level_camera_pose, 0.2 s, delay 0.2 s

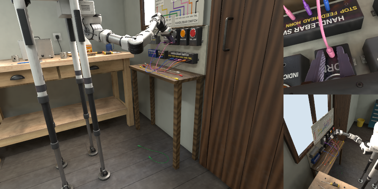R 244 66 1440, 57 77 29, -45 -1 89, 24. Base. Camera 1061, -2 33 94, 100 5 0
R561517610557577529455499589024 B500500500

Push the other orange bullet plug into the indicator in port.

R555511615553577535447499585020
